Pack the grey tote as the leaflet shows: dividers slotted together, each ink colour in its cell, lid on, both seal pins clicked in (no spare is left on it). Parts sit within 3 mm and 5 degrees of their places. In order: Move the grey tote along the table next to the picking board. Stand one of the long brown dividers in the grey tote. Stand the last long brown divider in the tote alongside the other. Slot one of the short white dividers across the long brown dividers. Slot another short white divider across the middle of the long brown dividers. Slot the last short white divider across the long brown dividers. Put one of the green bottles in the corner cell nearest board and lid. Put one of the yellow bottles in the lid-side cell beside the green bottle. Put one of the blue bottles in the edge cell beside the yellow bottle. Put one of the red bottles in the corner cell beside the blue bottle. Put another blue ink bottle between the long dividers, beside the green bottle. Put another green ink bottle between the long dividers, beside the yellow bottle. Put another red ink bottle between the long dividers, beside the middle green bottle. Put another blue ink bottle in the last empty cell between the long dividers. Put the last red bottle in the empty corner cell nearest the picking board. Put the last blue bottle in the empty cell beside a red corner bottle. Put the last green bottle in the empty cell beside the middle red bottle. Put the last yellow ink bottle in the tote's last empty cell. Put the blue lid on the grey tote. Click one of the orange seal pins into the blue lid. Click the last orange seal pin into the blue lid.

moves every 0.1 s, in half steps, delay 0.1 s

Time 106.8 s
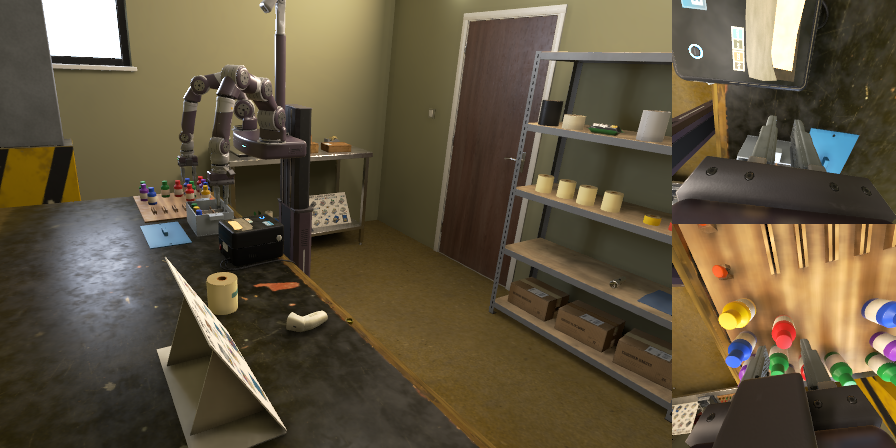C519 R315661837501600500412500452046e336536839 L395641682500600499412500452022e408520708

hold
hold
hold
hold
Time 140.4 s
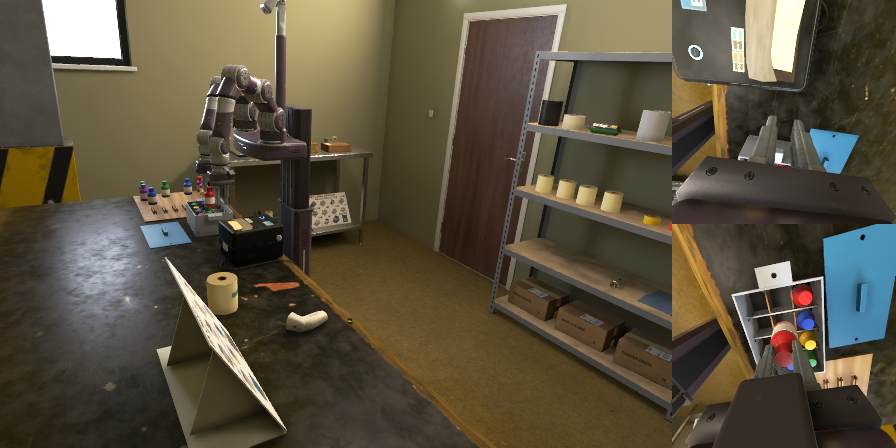C519 R368645738501600501411501454025e377534783 L395641682500600499412500452022e408520708

hold
hold
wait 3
R500496504
hold
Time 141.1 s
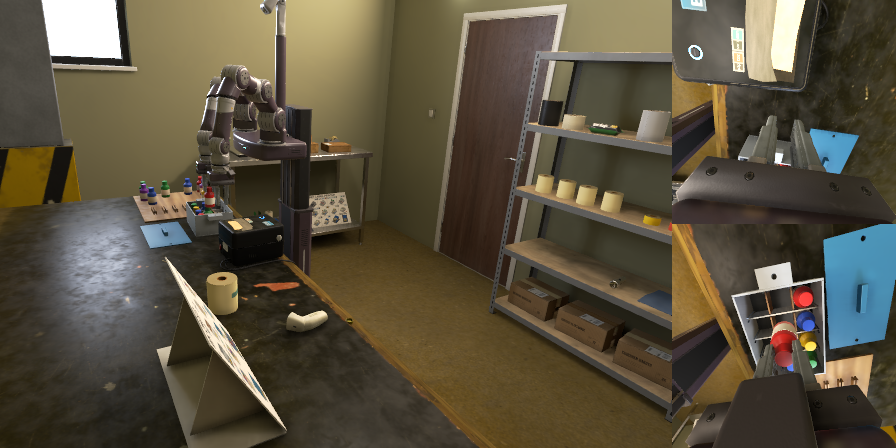C519 R368645738501600501411501454025e377534783 L395641682500600499412500452022e408520708

R500498504
R500498504
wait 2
R500520504497502501500
R500544504
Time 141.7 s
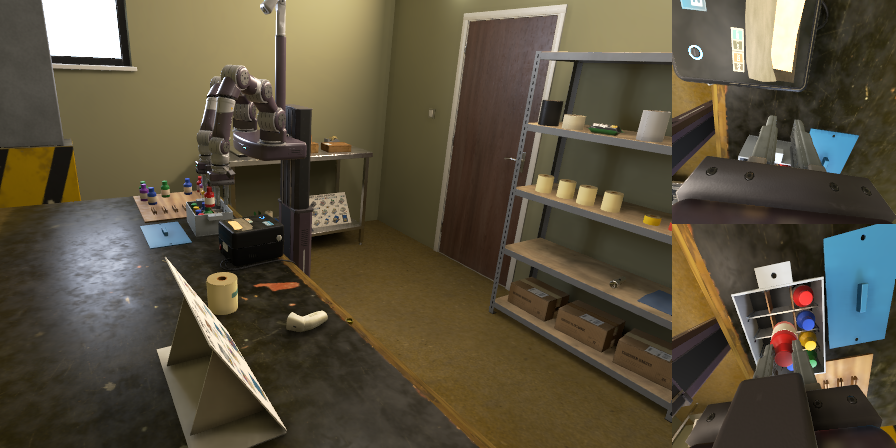C519 R368645738501600501411501454025e377534783 L395641682500600499412500452022e408520708

R500564504
R500574500
R502578501
R501574503
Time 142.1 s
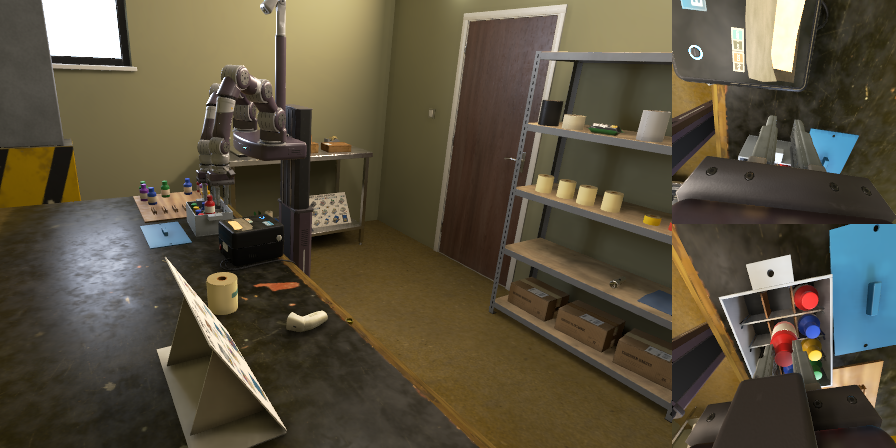C519 R368658738501600500411501454025e376544779 L395641682500600499412500452022e408520708

R501556503
R501536503
R501518503e502524505 Le499502497
R500508504497500501510
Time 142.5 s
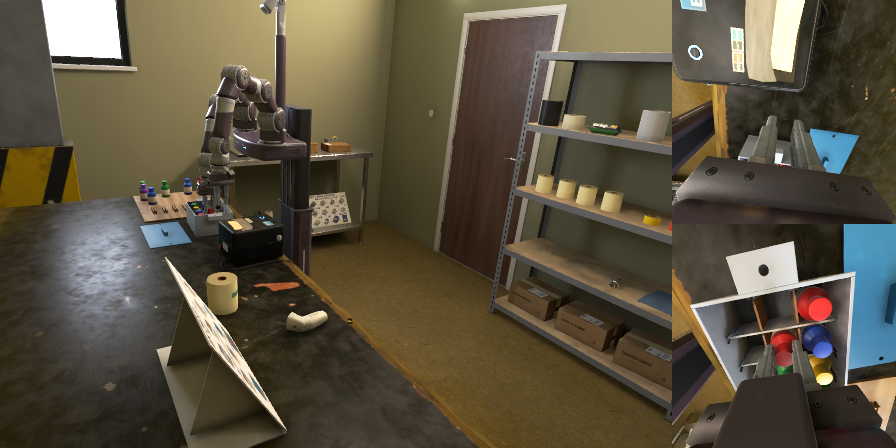C519 R368670738500600500411500454025e375554777 L395641682500600499412500452022e408520708

R501500503498500499503
R501494503500500500500
R501470503
R497448507
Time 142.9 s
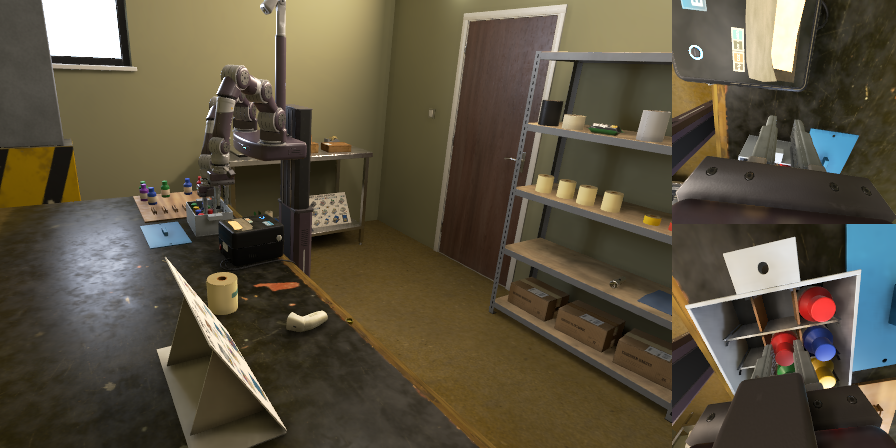C519 R368671739501600499411500454028e376556778 L395641682500600499412500452022e408520708

R473444525
R446456545
R424474564
R413490572502500501518
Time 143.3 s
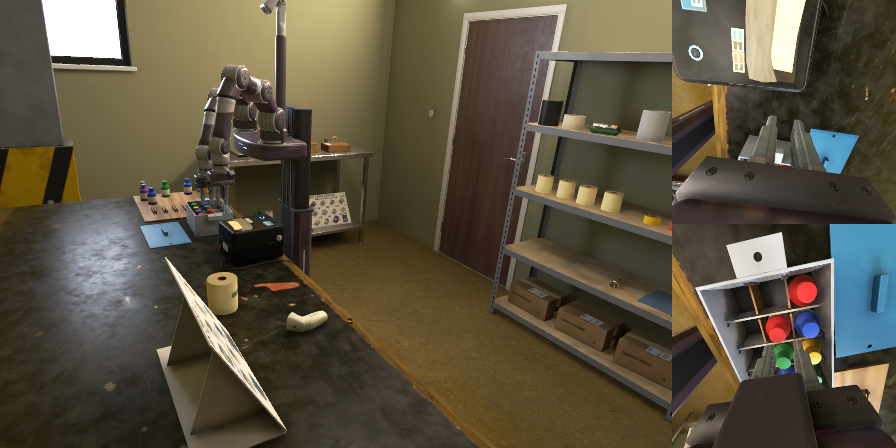C519 R363661743500600499411500454028e372546782 L395641682500600499412500452022e408520708

R410500575
R411502573
R411500573
R412500576502498501500
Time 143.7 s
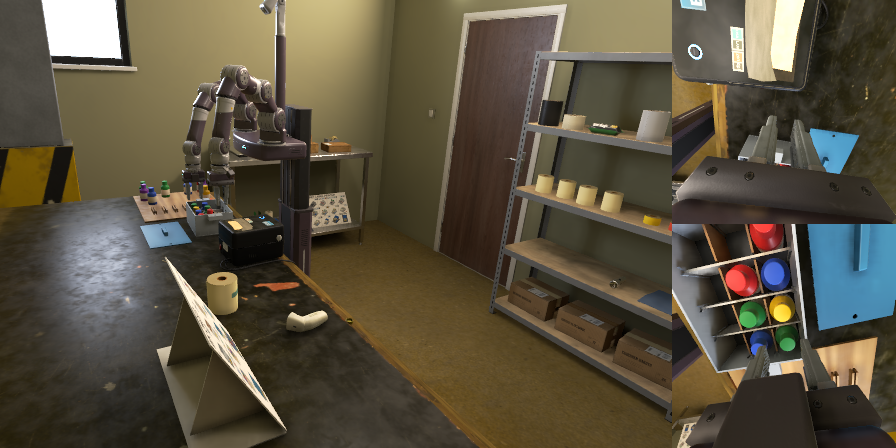C519 R344660757501600499411500454046e360542789 L395641682500600499412500452022e408520708

R410500575
R410500575
R410500575
R410500575
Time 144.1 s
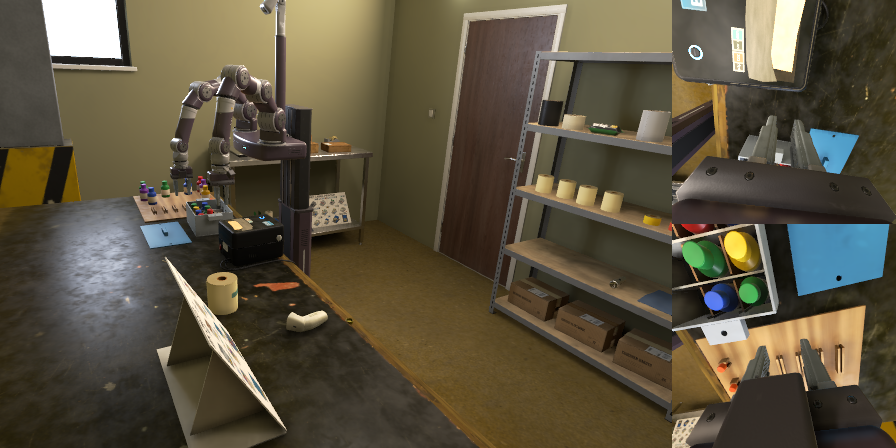C519 R326660772501600499412501453046e347541798 L395641682500600499413500452022e408520708

R410500575
R410500575501498503500
R410498575
R408498574
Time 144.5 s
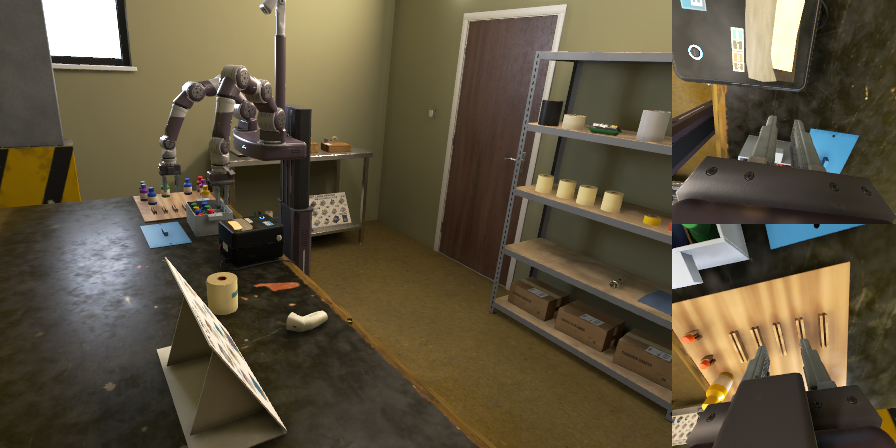C519 R307661787501600499412501453046e336543808 L395641682500600499412500452022e408520708

R410500575
R410500575
R411500573
R414500570
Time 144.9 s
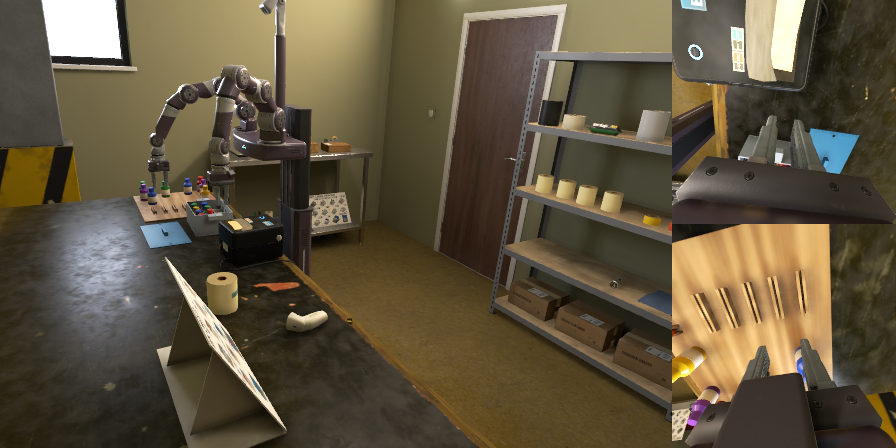C519 R289661801501600499412500452046e326547819 L395641682500600499412500452022e408520708

R434498555
R455496539
R477498520
R492500507501498503500
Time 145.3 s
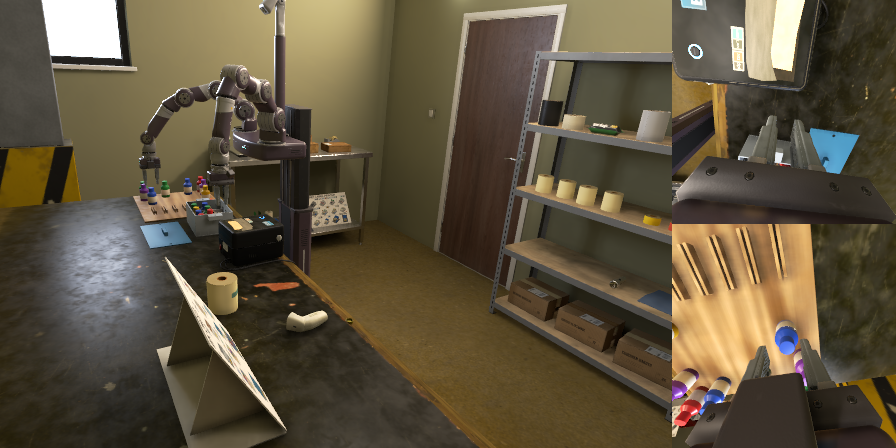C519 R275661813501600499412501452046e320552826 L395641682500600499412500452022e408520708

hold
R502498501500500500500
R502498501
hold
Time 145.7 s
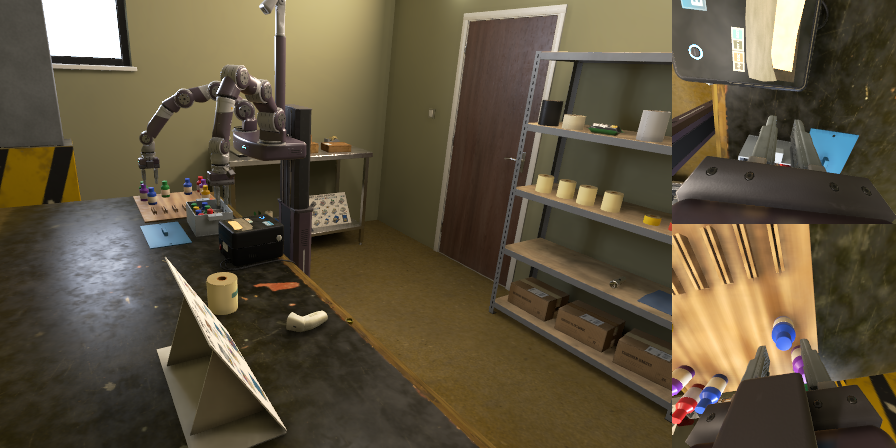C519 R274661813500600499412500452046e320552827 L395641682500600499412500452022e408520708

hold
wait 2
R503498499
hold
hold
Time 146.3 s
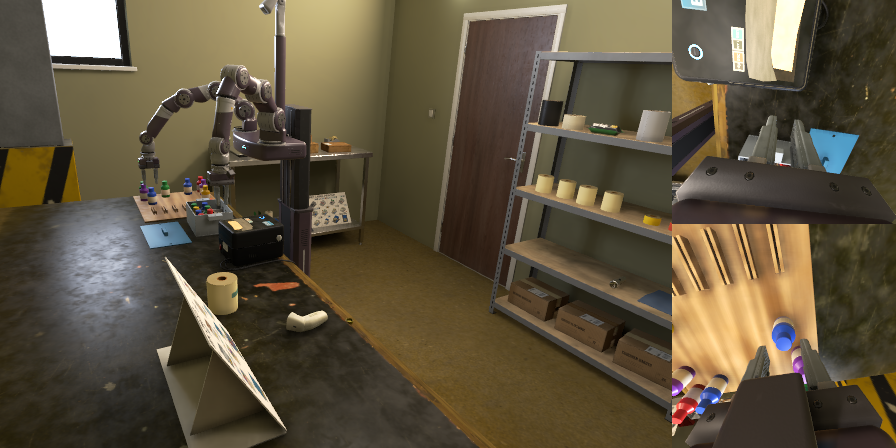C519 R274661813501600499412500452046e320552827 L395641682500600499412500452022e408520708

hold
R503520504500500500496
R502542505
R502546505
R499534502
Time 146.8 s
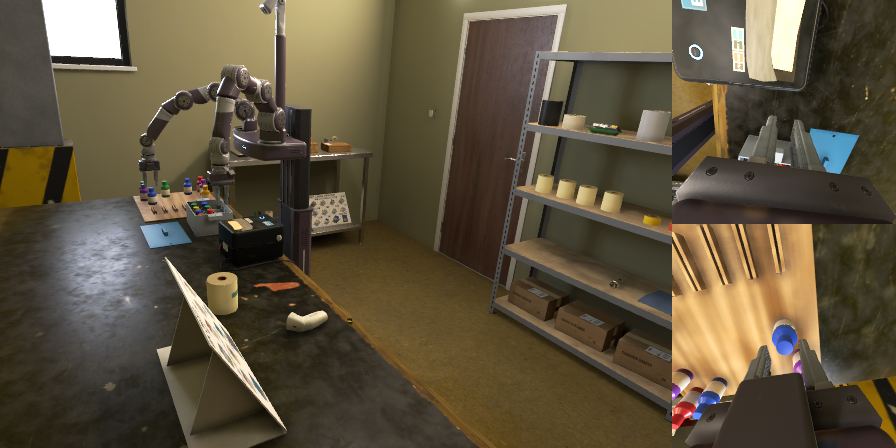C519 R274665813501600500412501452042e319556827 L395641682500600499412500452022e408520708

R499518502
R502504501502498501500
R504498502
R504498502500500500460
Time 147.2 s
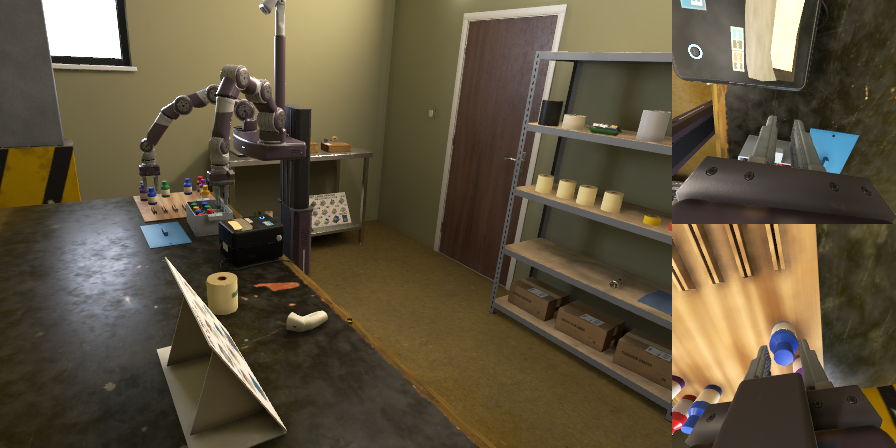C519 R274670814501600500412501452042e318560826 L395641682500600499412500452022e408520708

R502498501500502500460
R501498503500500500461
hold
R502494501
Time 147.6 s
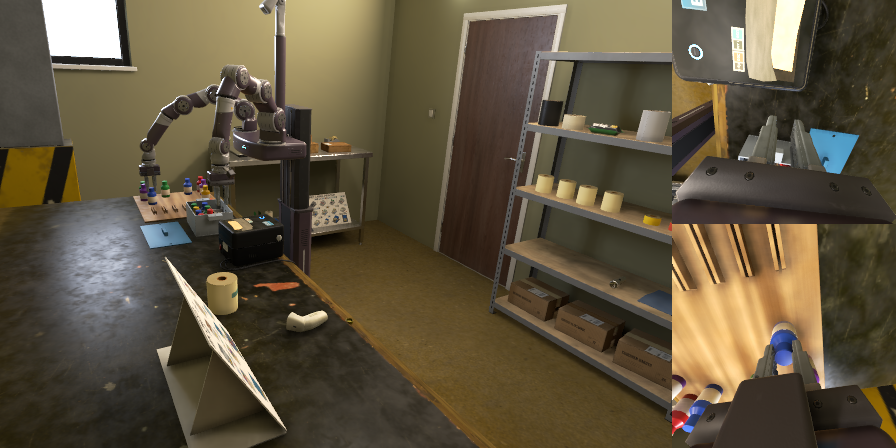C519 R274670814501600500412501452025e318560826 L395641682500600499412500452022e408520708

R502474501
R502448501
R502420501
R506400501
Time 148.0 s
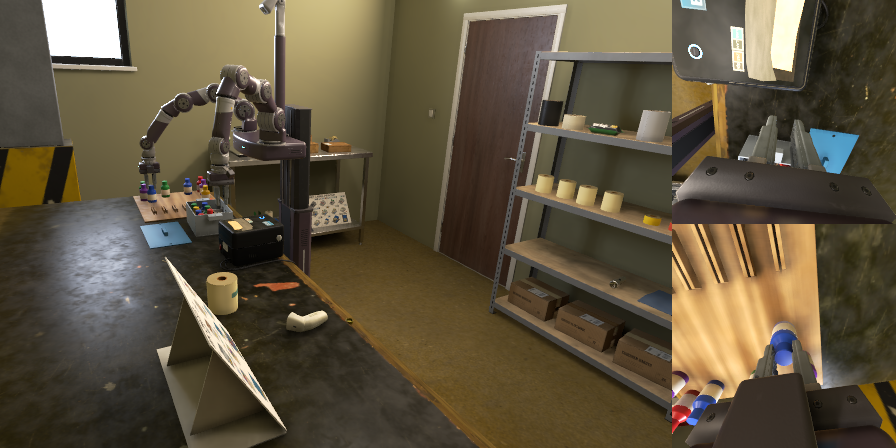C519 R274665814500600500413501451025e319556826 L395641682500600499412500452022e408520708

R516396490
R531408477
R554444455
R575478438
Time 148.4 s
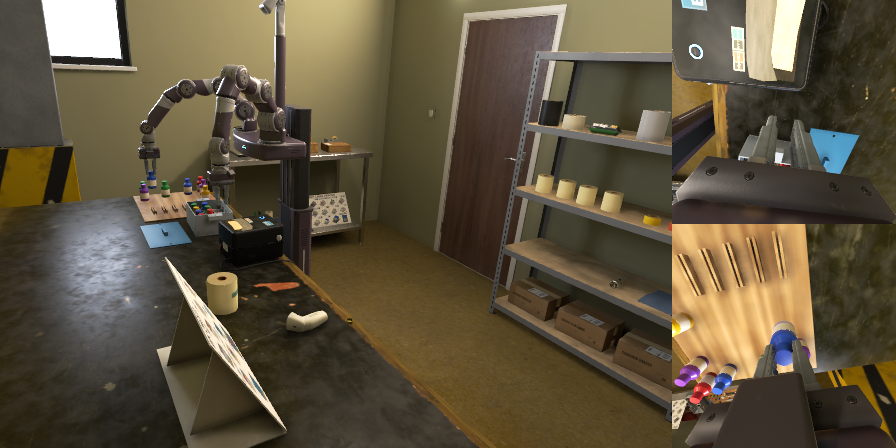C519 R276646811500600500413500451025e324539826 L395641682500600499413500452022e408520708

R586496430498502499500
R589498429
R589500429
R586500430
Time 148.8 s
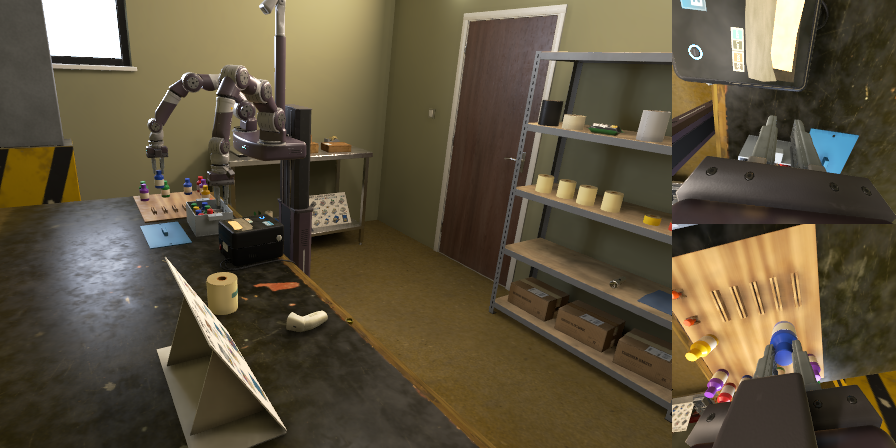C519 R292643797500600500412500452025e333532818 L395641682500600499412500452022e408520708

R586500430
R587502428499500497500
R587500428
R587500428
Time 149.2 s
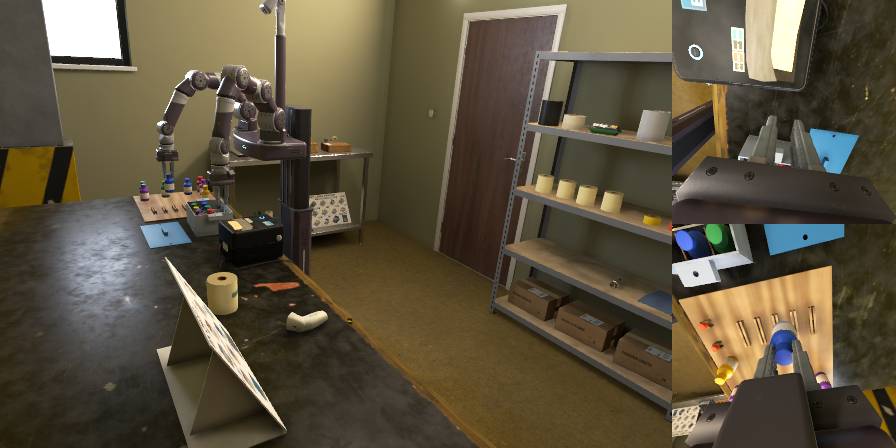C519 R310644782500600500412500452025e342529808 L395641682500600499412500452022e408520708

R588500431498502499500
R588500431
R586500430
R586500430
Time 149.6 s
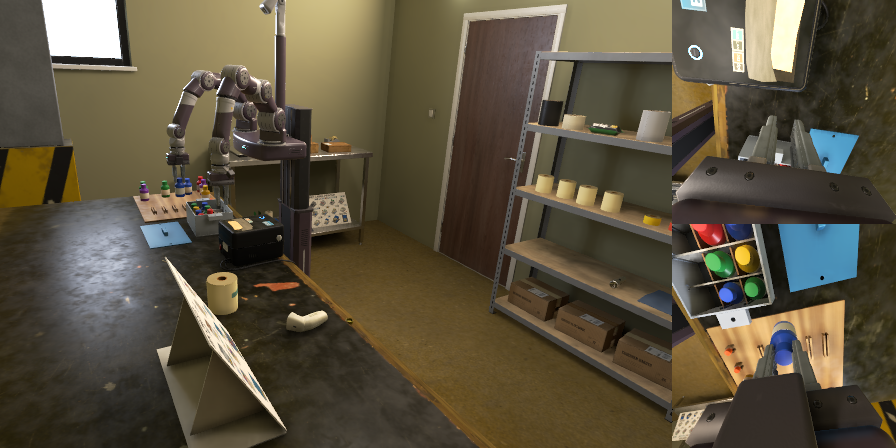C519 R328644767500600500412500453025e352529799 L395641682500600499412500452022e408520708

R586500430
R587500428
R586500430
R586500430499502497500
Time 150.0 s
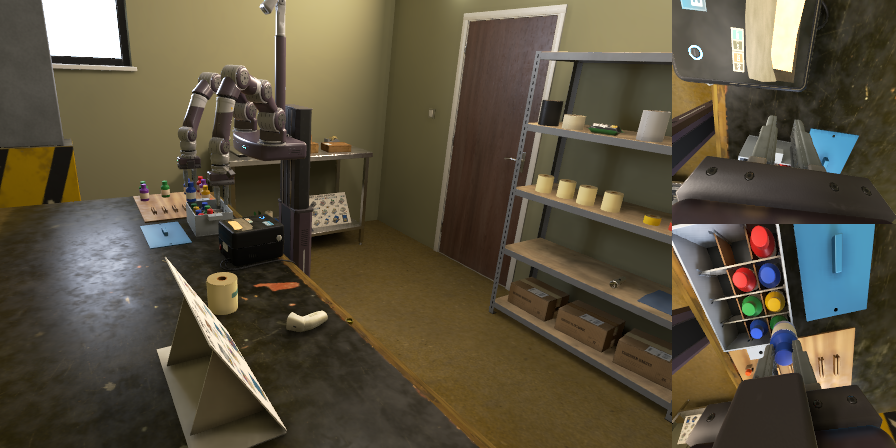C519 R345645752500600500412500453025e363531790 L395641682500600499412500452022e408520708

R587500428
R586500430
R581500436
R571498443
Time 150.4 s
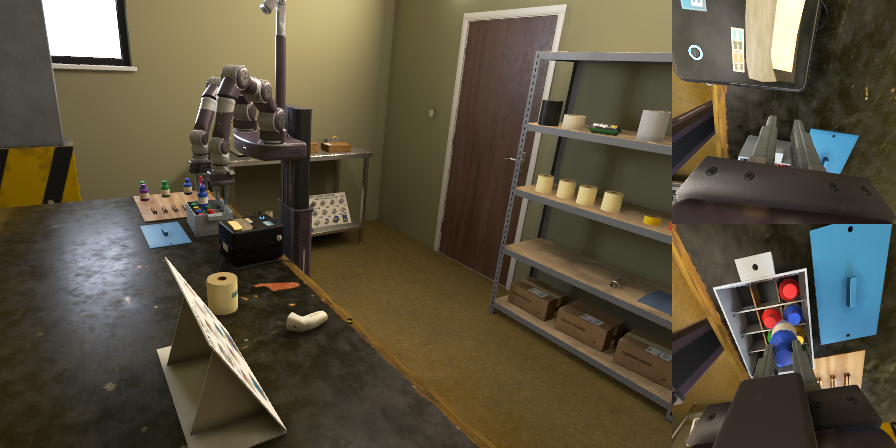C519 R362645737500600501411501454025e373536783 L395641682500600499412500452022e408520708

R552496460
R532494475
R517496488
R508498497
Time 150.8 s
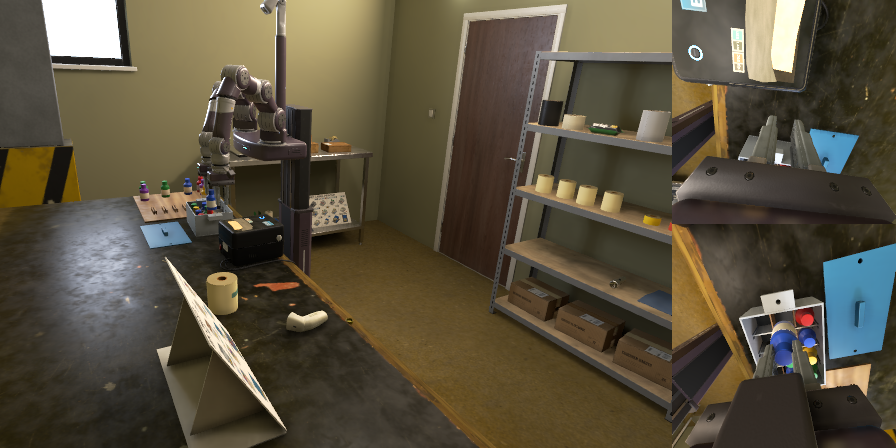C519 R373645728501600501411501454025e380539778 L395641682500600499412500452022e408520708

R504502502
hold
hold
hold
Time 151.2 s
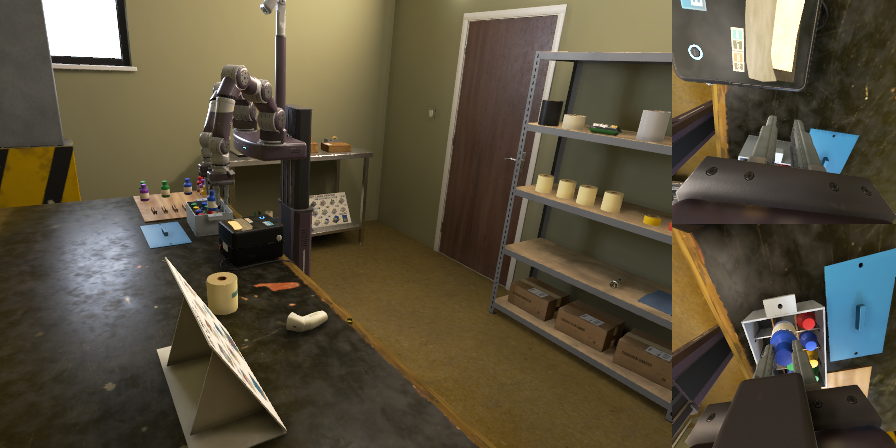C519 R374645727501600500411501454025e380540778 L395641682500600499412500452022e408520708

hold
hold
R500498504
R499498506
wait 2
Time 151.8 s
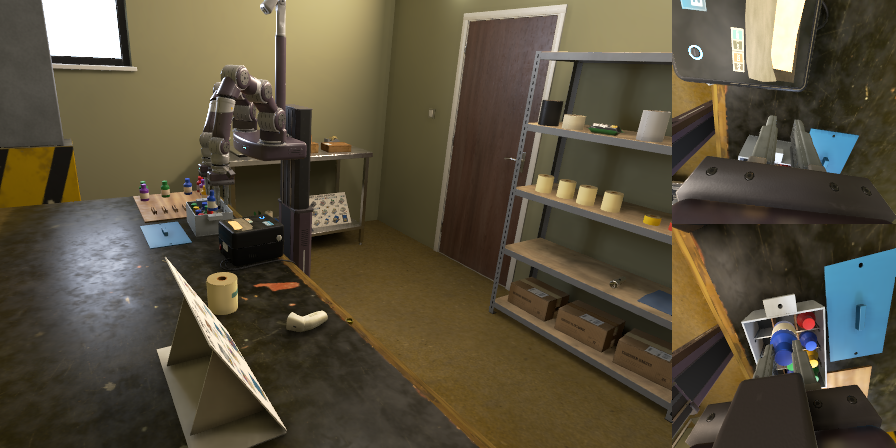C519 R374645727501600500411501454025e380540778 L395641682500600499412500452022e408520708

hold
R499520502
R500544500497502501500
R500564500
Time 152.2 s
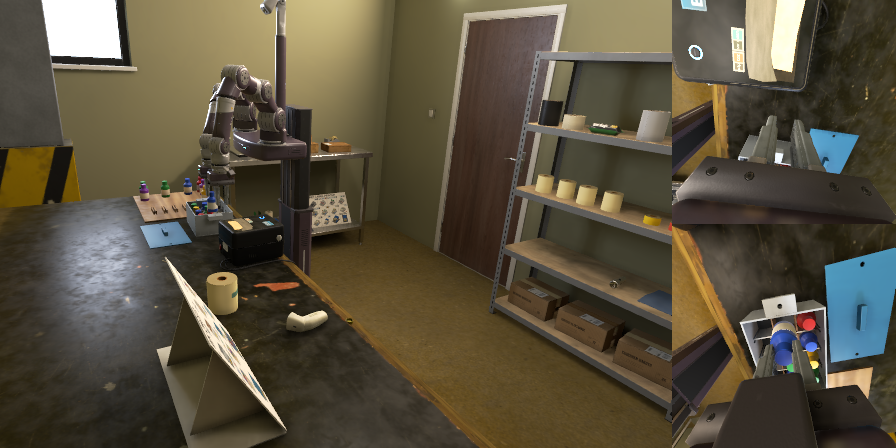C519 R374648727501600500411501454025e380541778 L395641682500600499412500452022e408520708

R499572502
R501576503
R501574503
R501556503
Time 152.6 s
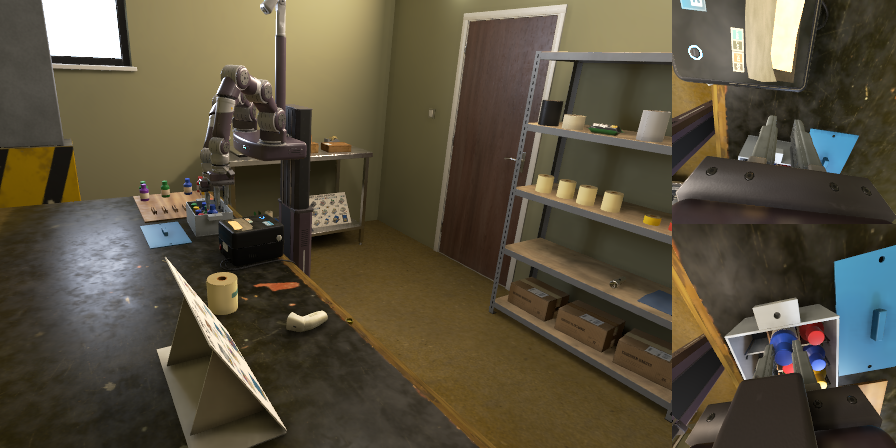C519 R374664727501600500411500455025e380553775 L395641682500600499412500452022e408520708

R501536503
R501516503e502526505 Le499502497
R501506503500500500510
R501500503500500500503
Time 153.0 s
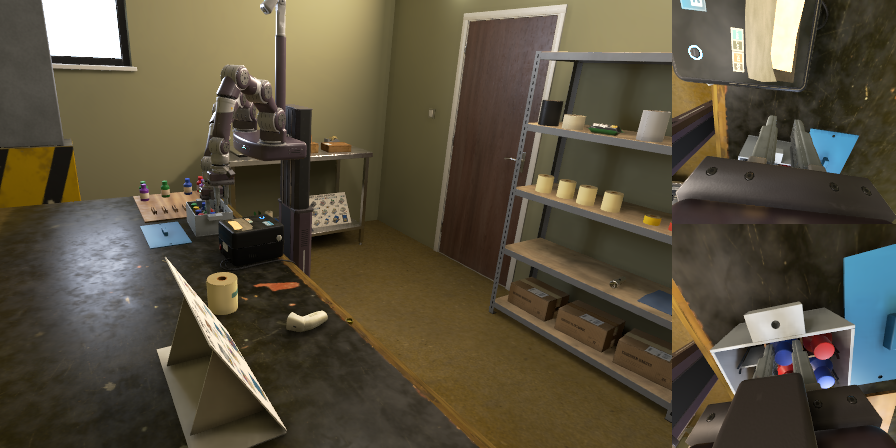C519 R374671727500600499411500455025e380561774 L395641682500600499412500452022e408520708

R501496503
R501470503
R498446508
R488442534
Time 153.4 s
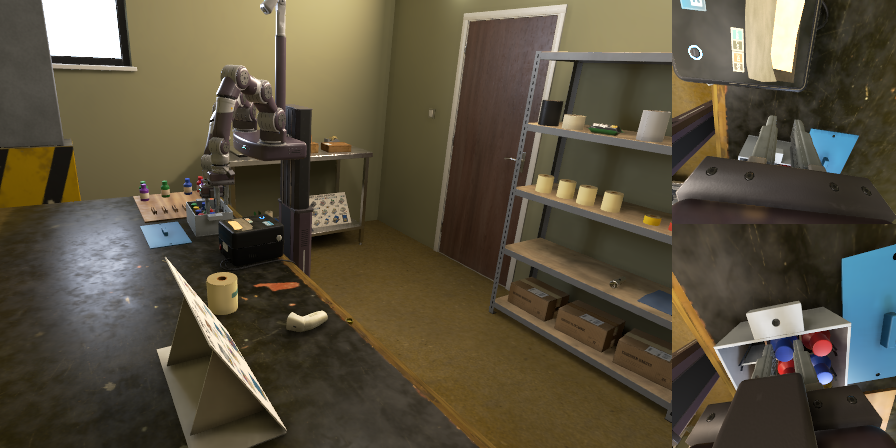C519 R374668727500600499411500455028e380560775 L395641682500600499412500452022e408520708

R478454567
R468474593
R462492604502498501518
R461500608
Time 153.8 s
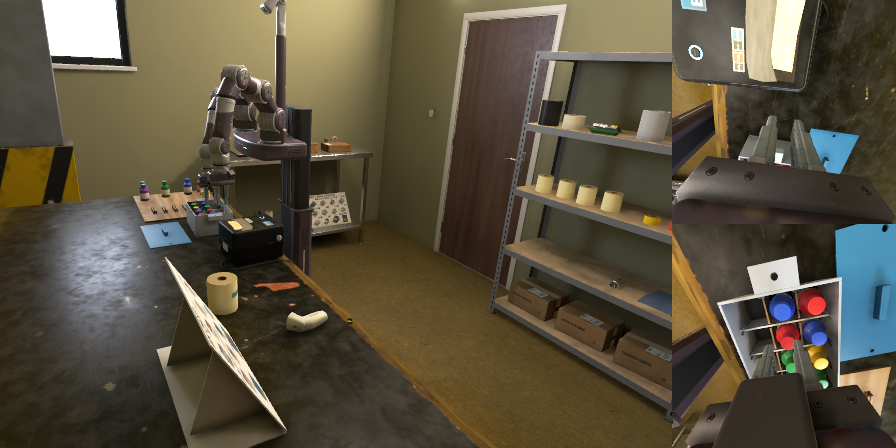C519 R369660741501600499411500455028e377546780 L395641682500600499412500452022e408520708

R461500608
R463500608
R462500610
R462500610
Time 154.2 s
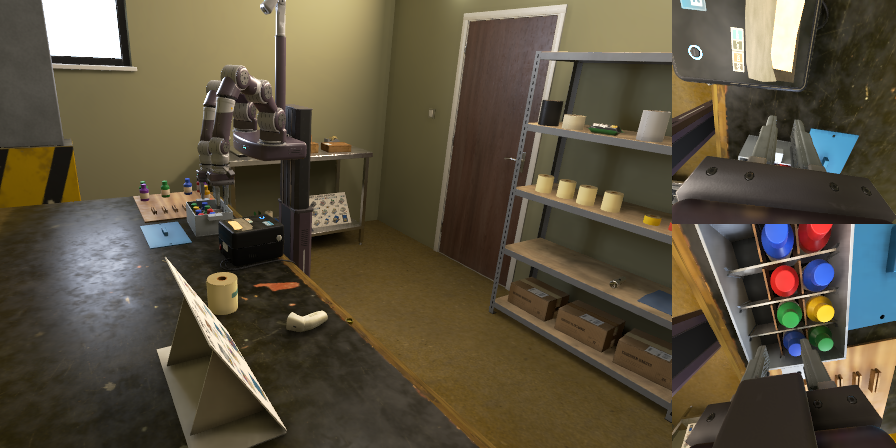C519 R361660762501600499411500454046e371539789 L395641682500600499412500452022e408520708

R460502609
R460502609
R462500610
R462500610502498501500
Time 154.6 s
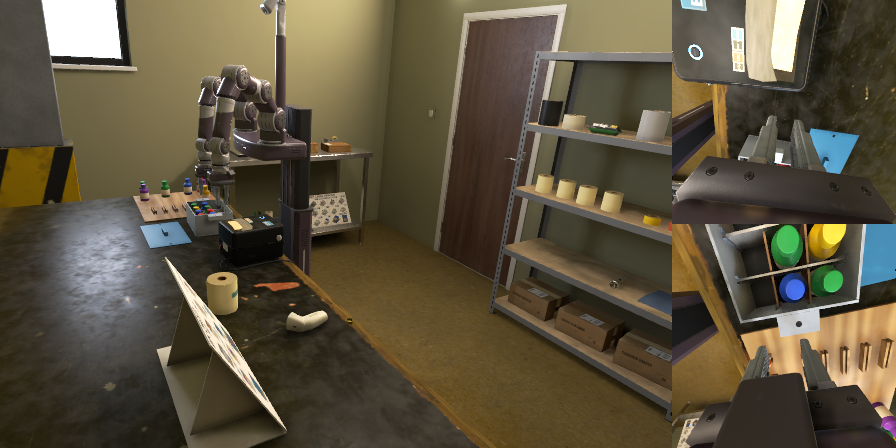C519 R353660784501600499411500454046e362535798 L395641682500600499412500452022e408520708

R462502610
R461502612
R461500612
R461502612
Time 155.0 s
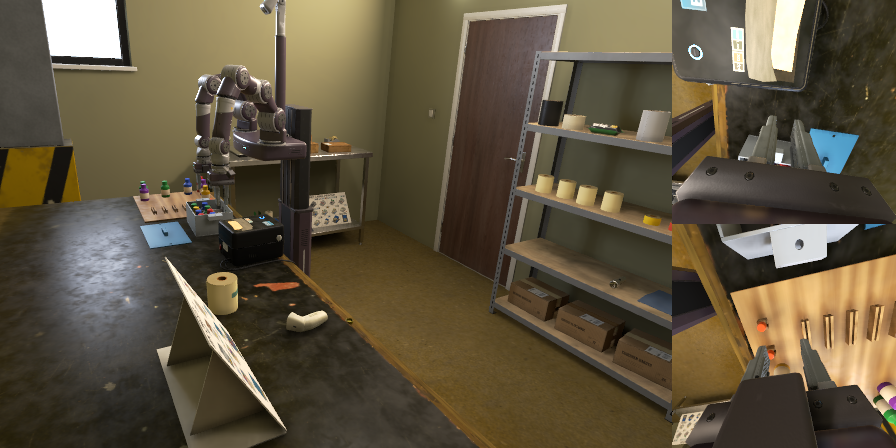C519 R345660806501600499412501453046e355534813 L395641682500600499412500452022e408520708

R463502613
R462502615
R463502613
R464502611
